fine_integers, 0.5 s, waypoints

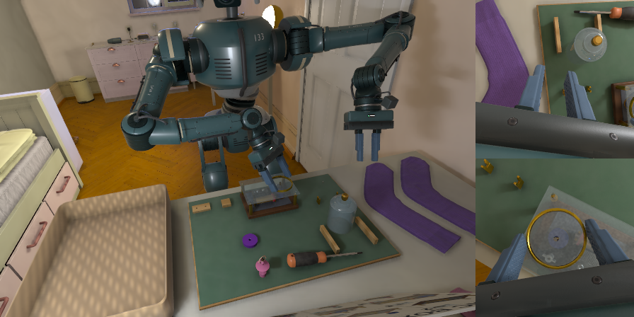R 395 37 86, 40 32 -86, 64 -77 1, 74. L 487 245 184, 47 -15 -87, -30 -95 0, 26. Base. Camera 993 -201 590, -82 15 -55, 23 97 -7
39545,3722,8628,-26986,-9776,-7550,7359,48695,24547,18439,29243,-4550,7789,2633,0,0,0

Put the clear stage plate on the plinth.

39556,3674,7166,-27010,-9778,-7512,6535,48687,24539,18421,29243,-4550,7787,2633,3,-1,0
